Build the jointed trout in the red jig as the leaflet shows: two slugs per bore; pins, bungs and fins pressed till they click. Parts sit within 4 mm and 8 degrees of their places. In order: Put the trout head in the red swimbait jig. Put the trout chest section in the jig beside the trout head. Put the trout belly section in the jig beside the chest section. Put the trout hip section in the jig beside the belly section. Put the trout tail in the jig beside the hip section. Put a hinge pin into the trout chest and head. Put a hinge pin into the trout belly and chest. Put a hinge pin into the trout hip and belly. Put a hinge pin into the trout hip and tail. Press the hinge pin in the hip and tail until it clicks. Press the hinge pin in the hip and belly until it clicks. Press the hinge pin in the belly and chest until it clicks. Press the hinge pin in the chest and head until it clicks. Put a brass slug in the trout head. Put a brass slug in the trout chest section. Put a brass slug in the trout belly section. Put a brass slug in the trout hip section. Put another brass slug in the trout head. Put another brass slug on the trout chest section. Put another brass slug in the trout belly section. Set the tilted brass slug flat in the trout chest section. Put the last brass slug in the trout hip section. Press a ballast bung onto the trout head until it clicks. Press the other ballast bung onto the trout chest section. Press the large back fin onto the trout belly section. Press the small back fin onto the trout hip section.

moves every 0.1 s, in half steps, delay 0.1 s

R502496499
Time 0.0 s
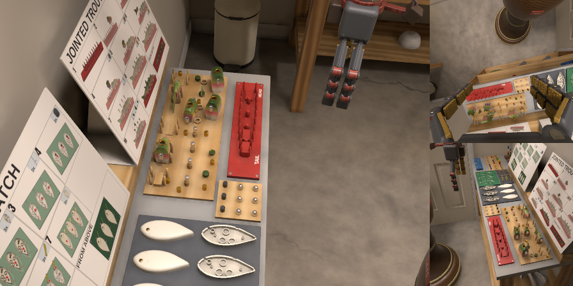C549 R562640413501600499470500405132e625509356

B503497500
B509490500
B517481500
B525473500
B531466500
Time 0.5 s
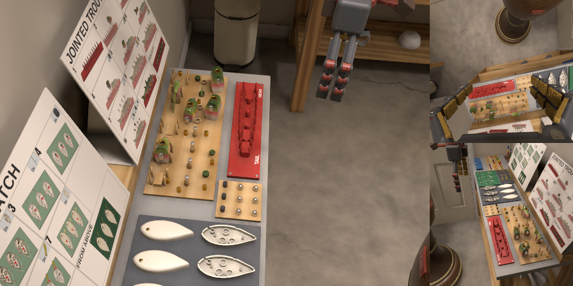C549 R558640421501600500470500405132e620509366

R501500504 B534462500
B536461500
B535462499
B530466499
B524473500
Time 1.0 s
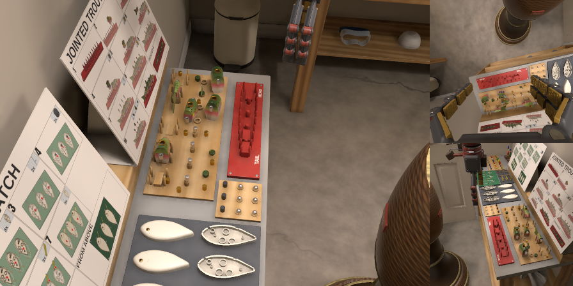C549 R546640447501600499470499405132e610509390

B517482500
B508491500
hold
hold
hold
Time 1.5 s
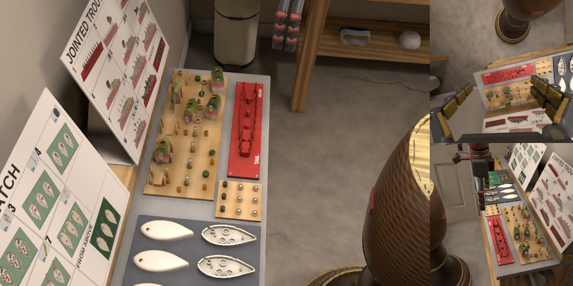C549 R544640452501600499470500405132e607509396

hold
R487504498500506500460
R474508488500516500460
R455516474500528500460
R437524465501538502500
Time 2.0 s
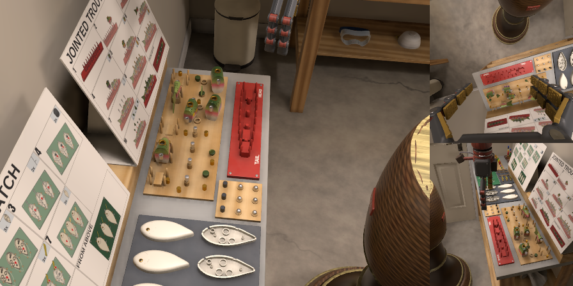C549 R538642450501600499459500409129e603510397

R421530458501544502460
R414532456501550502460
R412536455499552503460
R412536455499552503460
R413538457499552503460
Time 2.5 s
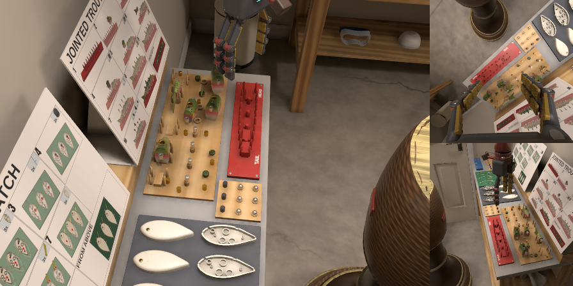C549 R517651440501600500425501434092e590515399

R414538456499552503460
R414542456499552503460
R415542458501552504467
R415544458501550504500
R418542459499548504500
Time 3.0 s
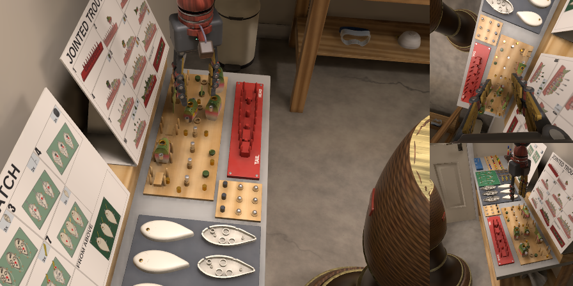C549 R490664427502600500402502482042e566529398

R429540466499544503500
R442536474499536503500
R464530483499524504500
R482522491499512504500
R495510498
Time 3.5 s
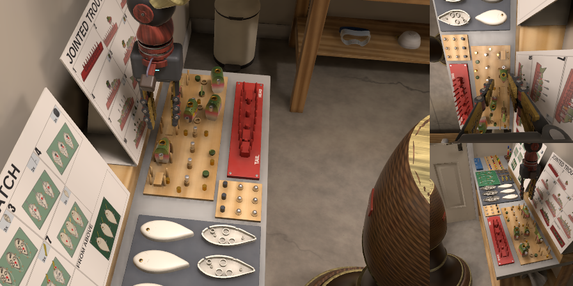C549 R476674421501600500401501510036e555539397

R500502500
hold
R503498501500500500500
hold
hold
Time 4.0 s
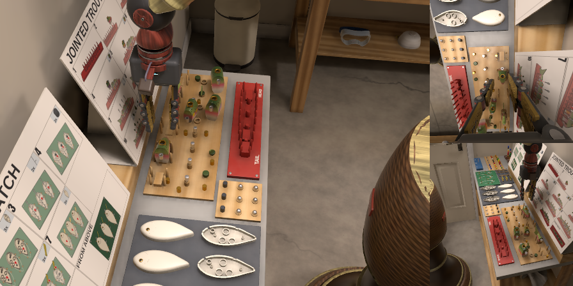C549 R476675421501600500401501511036e554539397

hold
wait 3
R505494502
R506494504
hold
hold
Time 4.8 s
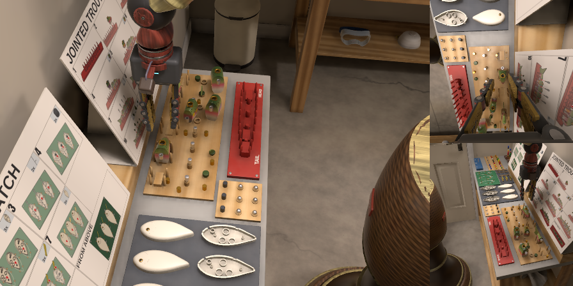C549 R476675421500600500401500511036e555539397

hold
R501508502
R501522502
R499538503500502500500
R497546503
R499542503
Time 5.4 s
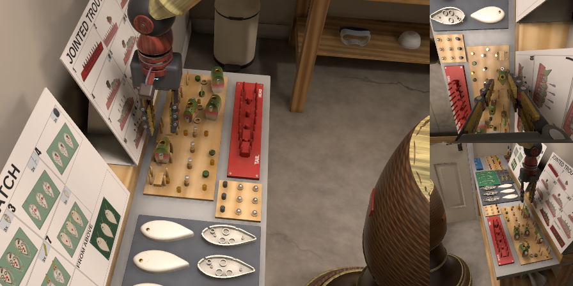C549 R475681421501600500401501511036e551544398

R501530502
R503514501
R503504501
hold
hold
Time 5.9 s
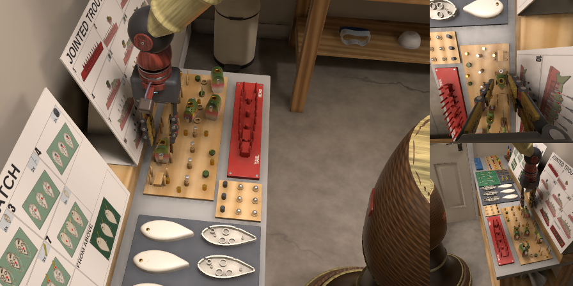C549 R475688421501600500401501511036e549546399

hold
R503504501
R503512501
R504520499
R502522499
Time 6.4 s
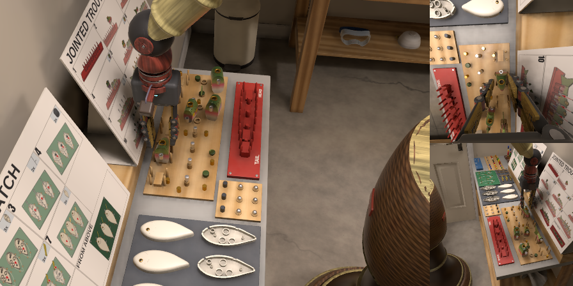C549 R475690421501600500401501511036e548548399

R503520501
R503516501
R504510501
R504504501
R503498501
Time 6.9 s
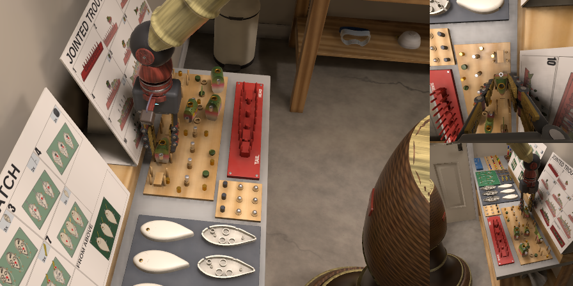C549 R475695421501600500401501511036e546551399

hold
hold
R503496501500500500484
hold
hold
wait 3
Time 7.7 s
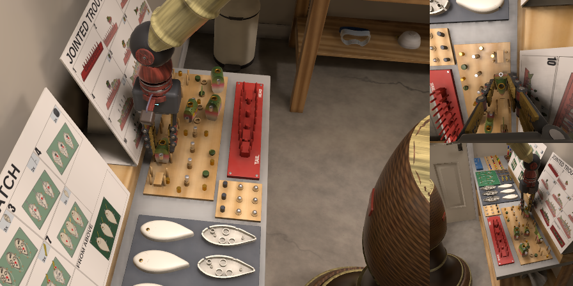C549 R475695421501600500401501511030e546551399

hold
hold
R503490501
R503474501
R509454507
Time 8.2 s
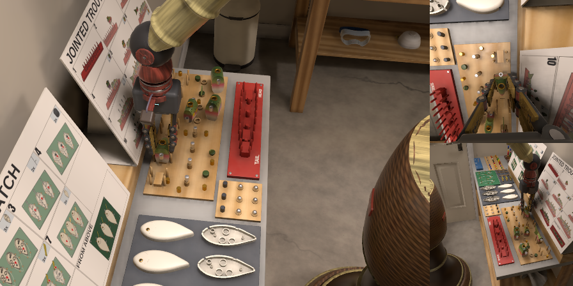C549 R475694421501600500401501511030e547550399

R521438518
R536434536
R555442553
R568454567
R579466578
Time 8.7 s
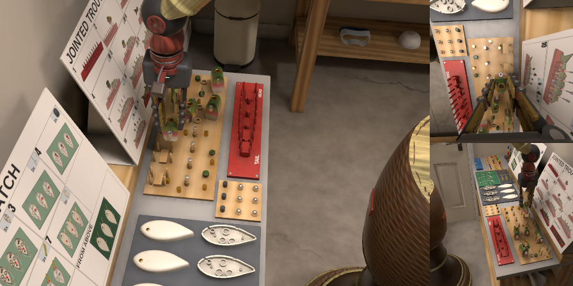C549 R484680430500600500401500511030e559538403

R582476581
R584482581
R584490581
R584500581
R582512581
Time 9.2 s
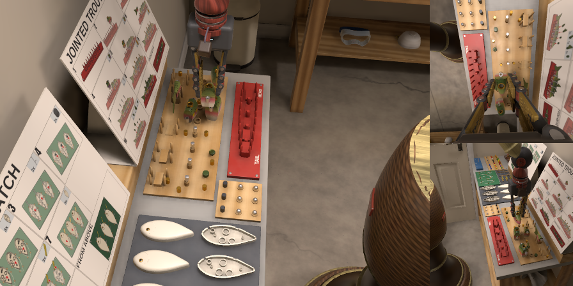C549 R506675452500600499401500511030e572532413

R582520581
R577526574503500497500
R570528564
R553528549
R534524530
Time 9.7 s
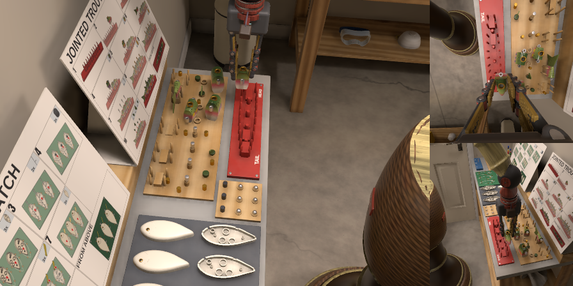C549 R525681470501600499401501511029e577534423

R517516513
R505508502
hold
R501498497
hold
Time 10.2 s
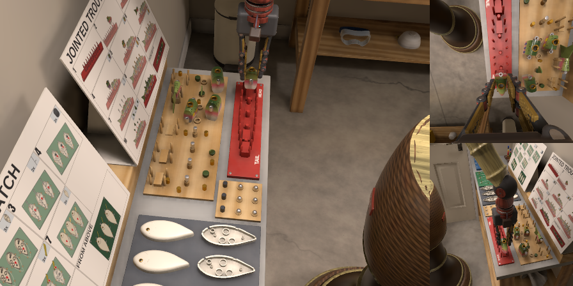C549 R529686475501600500401501511030e578536426

hold
hold
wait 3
R501496496
R500496494
hold
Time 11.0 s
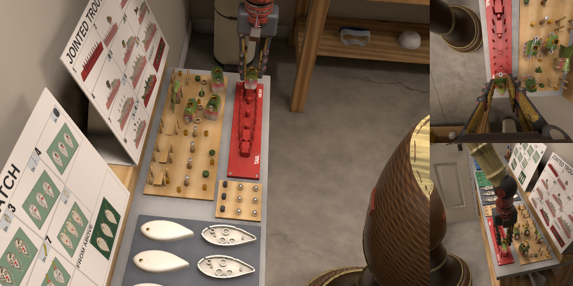C549 R529686474501600500401501511030e578536426

hold
hold
R501504497501500502500
R501514496
R502524495499502503500
R501528496
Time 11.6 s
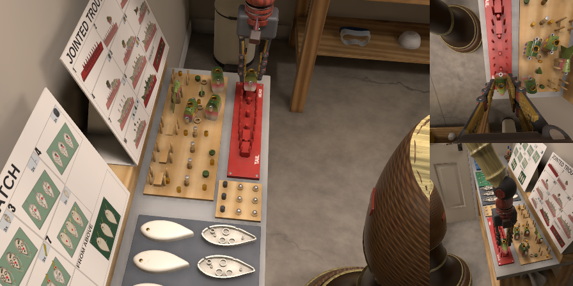C549 R529689474500600500401500512030e577538427

R501526496
R501520496
R503512497
R501504497
hold
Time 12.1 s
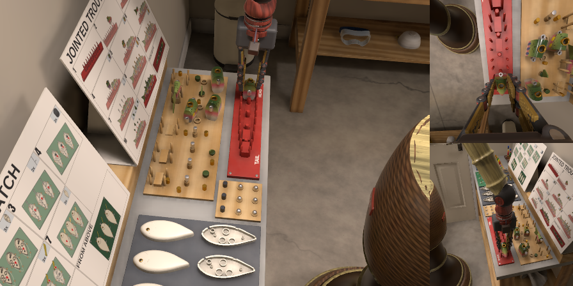C549 R529695474500600500401500512030e575541429

hold
hold
R501498497501500502515
hold
hold
hold
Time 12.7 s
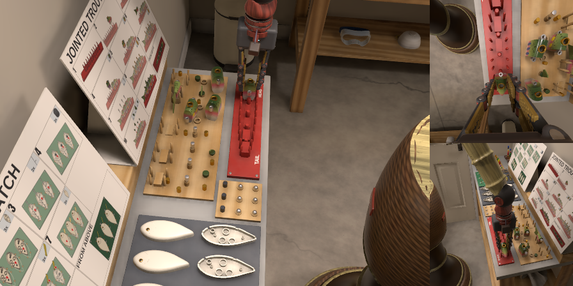C549 R529695474499600500401499512030e575541429

hold
R501498497500500500500
hold
hold
hold
hold
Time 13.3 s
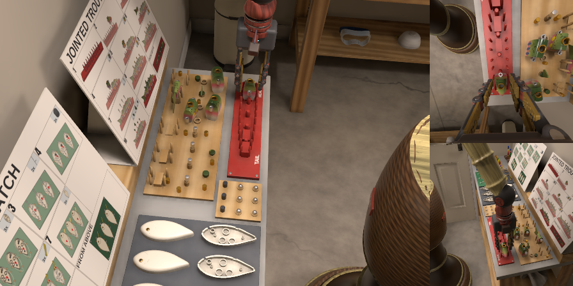C549 R529695474499600500401499512045e575541429

R501490497
R501478497
R492464503500498500500
R478452510500492500500
R454452520500488500500
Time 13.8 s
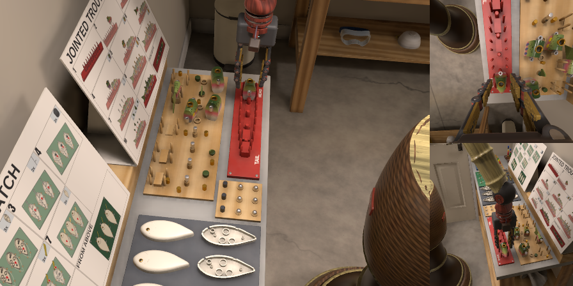C549 R528690474499600500401499511045e576538427

R434464530499482498500
R427482532499480498500
R432498529500482500500
R452506521500486500500
R474508511
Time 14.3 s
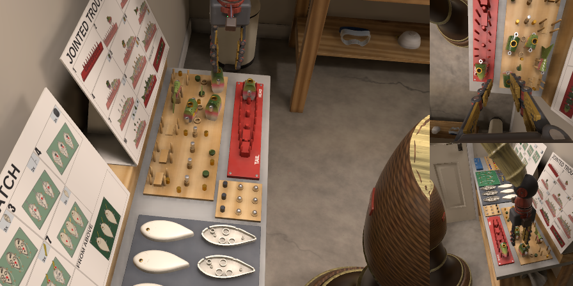C549 R510685483501600499400501495045e568545431

R491506503503496501500
R497504499
R501502496501500502500
hold
hold
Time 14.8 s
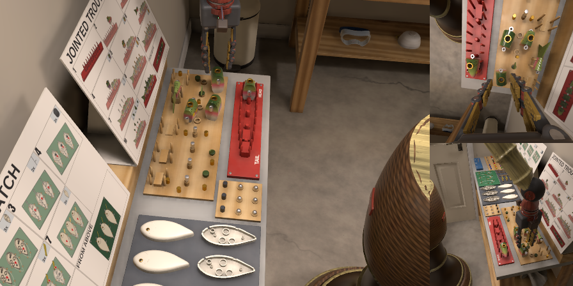C549 R508687484500600499400500492045e567547432

hold
R501504497
R501514497
R501524497
R501530497
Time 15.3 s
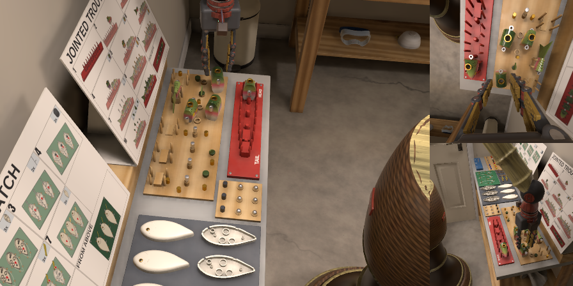C549 R508691484500600499400500492045e566549433

R501528497
R503522497
R501510497
R501504497
hold
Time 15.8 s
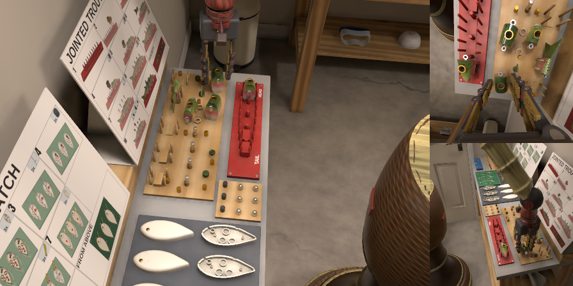C549 R508697484500600499400500492045e564553434

hold
hold
R503496497500500500476
hold
hold
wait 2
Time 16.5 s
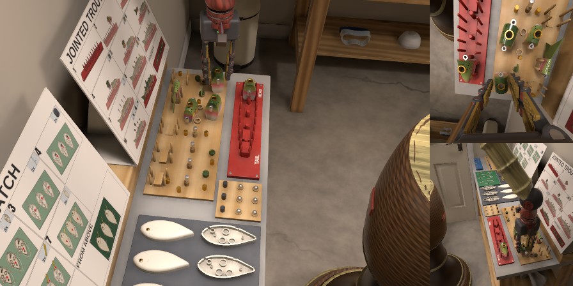C549 R508697484500600499400500492035e564553434

hold
hold
hold
R501490497500496500500
R504480494500490500500
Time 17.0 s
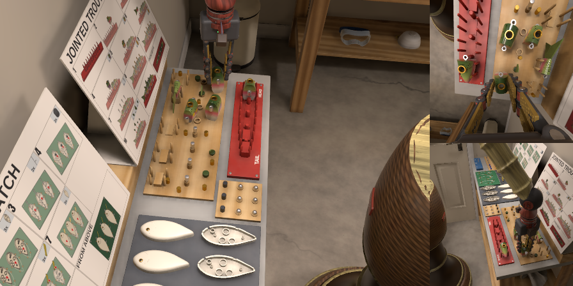C549 R508697484500600499400500492033e564553434

R507468491501476502500
R511460488501460502500
R514458485500446500500
R517464483499436498500
R517470481501432497500
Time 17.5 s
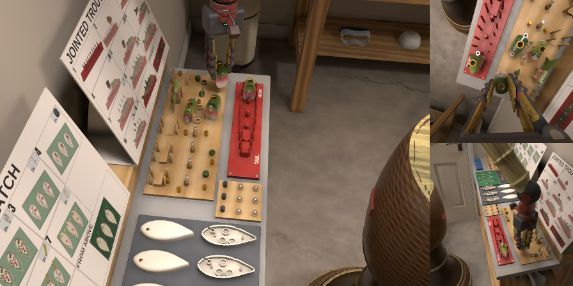C549 R510689482499600499407499464032e567547431

R519474481502430499500
R517472481500430500500
R518472479500430500500
R518472479500430500500
R518474479500430500500
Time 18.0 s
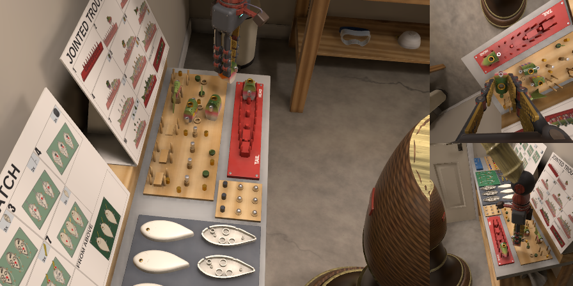C549 R515682477500600500455499411032e573538426

R519474481499430498500
R519474481501430497500
R519474481502428499500
R518476479500428500500
R518478479500430500500
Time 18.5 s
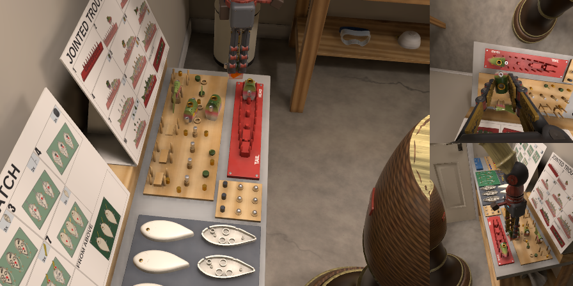C549 R519676472500600500521500402032e577532421

R519484481500430500500
R517492481500430500500
R519500481499430498500
R517508481500430500500
R519516481500430500500
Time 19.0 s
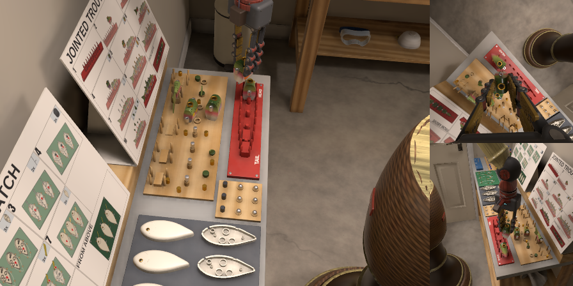C549 R524674467500600499577499436032e580530418

R519522481502434499500
R516524484502442499500
R512524487500456500500
R509522490500472500500
R504516494501484502500
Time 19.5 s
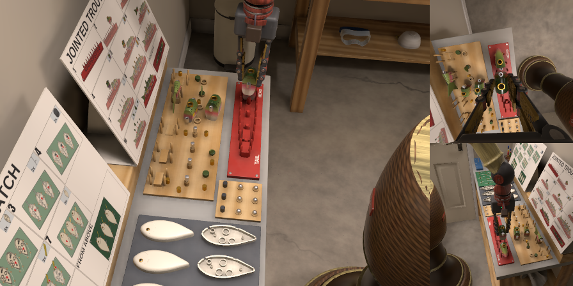C549 R527680463501600499598499481032e579531419

R503508497
hold
R501498497500500500500
hold
hold
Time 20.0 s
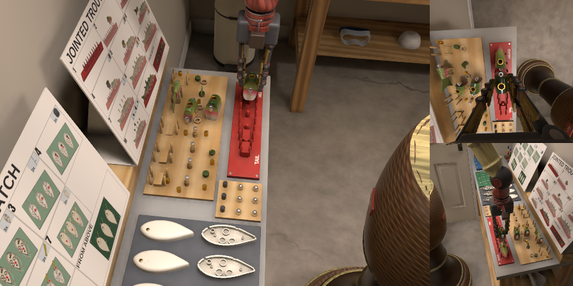C549 R528684463500600499599500488032e579533419

hold
hold
R501506497
R501518497499500498500
R501532497
R499540498499500498500
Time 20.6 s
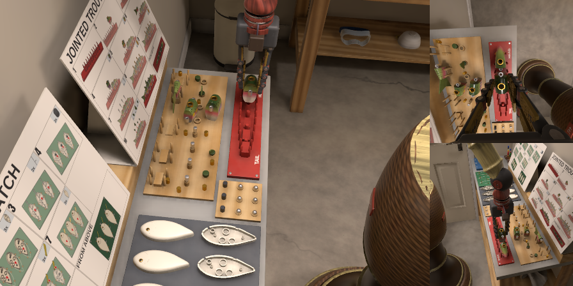C549 R528687463501600499599499488032e576535421

R503538497
R502528499
R502516499
R501506497
R501500497
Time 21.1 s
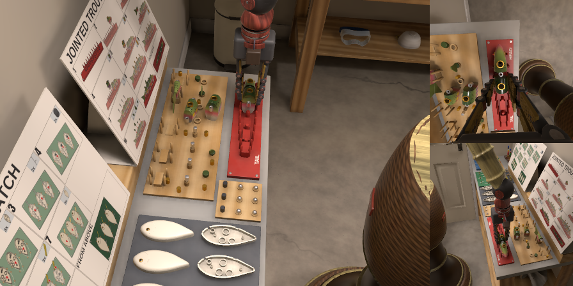C549 R528695463502600499599498488032e573540424

hold
hold
R501498497500500500512
hold
hold
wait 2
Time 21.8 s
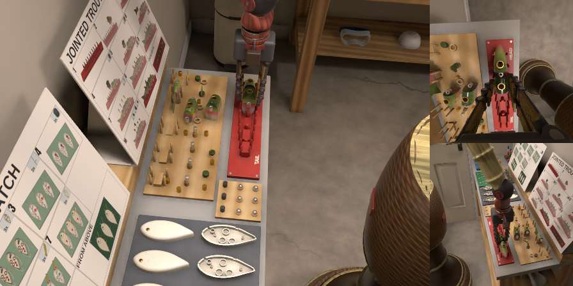C549 R528696463502600499599498488037e573540424

hold
hold
hold
R501494497
R501482497
R499468498
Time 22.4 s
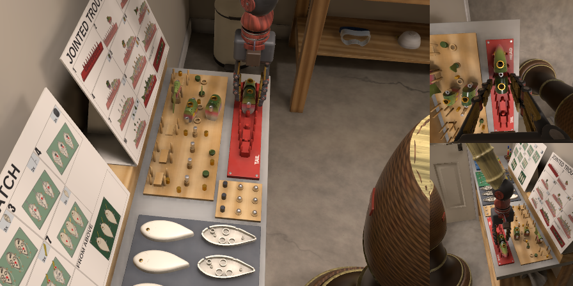C549 R528695463502600499599498488045e573540423

R488452496500504500500
R469442492502508499500
R443450484502514499500
R426468477500518500500
R422492479500518500500
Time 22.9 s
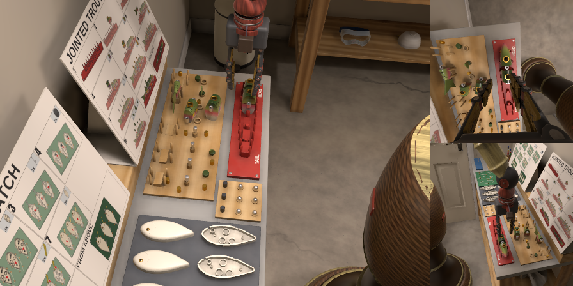C549 R519684461502600500598498480045e572536418

R432510482501516502500
R455514488499512503500
R478512493499508503500
R492508496
hold
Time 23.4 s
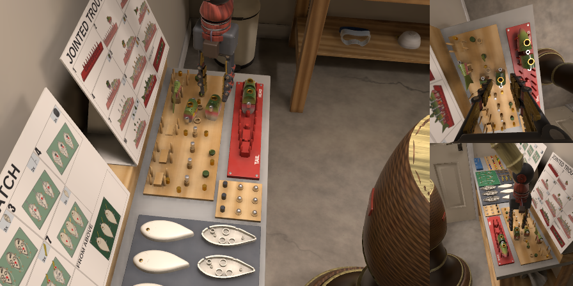C549 R505687457502600499595498469045e565541418

R502500499
hold
hold
hold
hold
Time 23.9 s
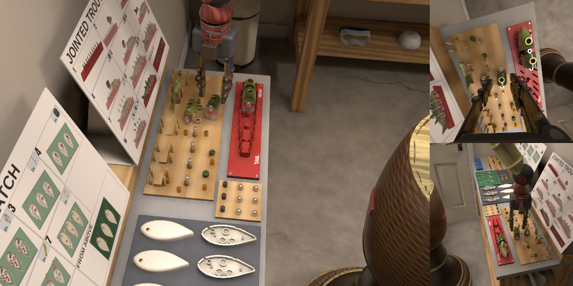C549 R505687457501600499595499469045e565541418

hold
hold
R504496499
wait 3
R502506499
R502516499
R504526499
R502528499
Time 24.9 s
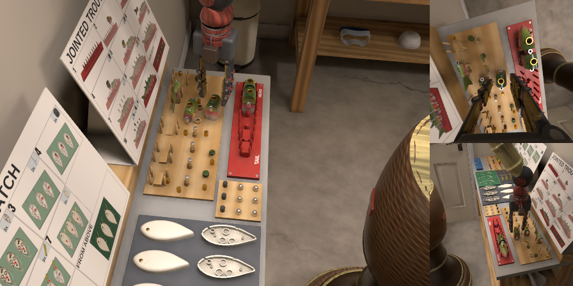C549 R505691457501600499595498469045e564543419

R502526499
R502520499
R502512499
R501504497
hold
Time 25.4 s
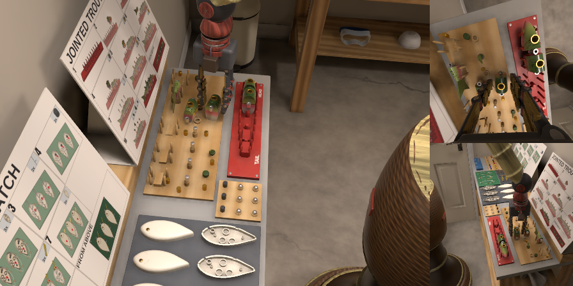C549 R505697458501600499595499469045e562547420

hold
hold
R502498499502500499476
hold
hold
hold
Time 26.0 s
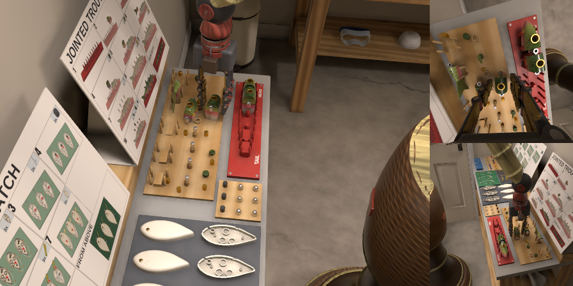C549 R505697458502600500595499469045e561547420

hold
hold
hold
hold
hold
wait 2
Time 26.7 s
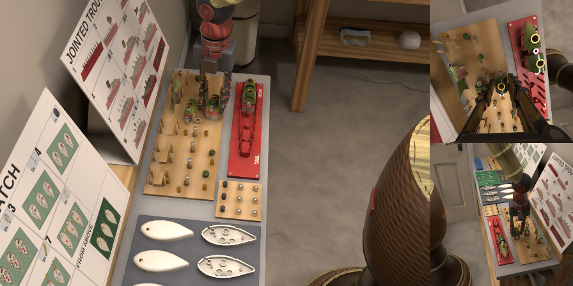C549 R505697458502600500595499469033e561547420

hold
hold
hold
R504490499501504502500
R506480498501510502500
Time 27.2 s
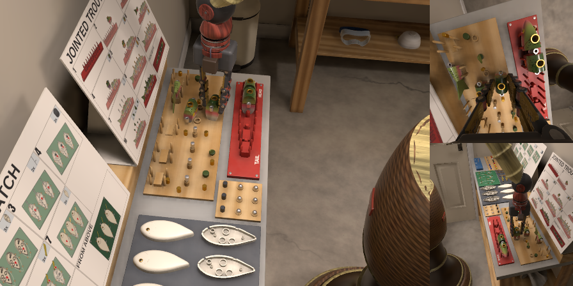C549 R505696458501600500595499468032e562546420

R508468497500524500500
R511460494498540501500
R514462493498554501500
R519466493500564500500
R519470493499568498500
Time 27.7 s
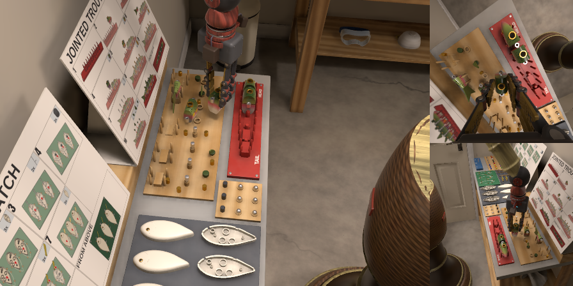C549 R508688456500600500574500433032e567540417

R519472493499570498500
R519472493500570500500
R519472493500570500500
R520474491500570500500
R518474491500570500500
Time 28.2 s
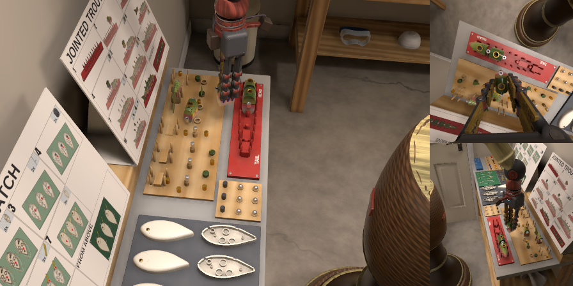C549 R513681455500600500516500401032e572534415

R519474493498570501500
R519474493498570501500
R521474493500570500500
R521476493500570500500
R519480493500570500500
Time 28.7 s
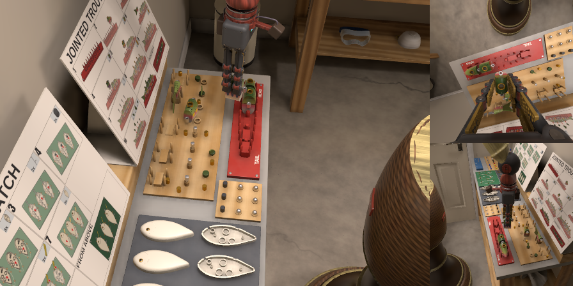C549 R518675453500600500452500413032e578529412

R519486493499570498500
R519492493500570500500
R519498493498570501500
R521506493498570501500
R521514493500570500500
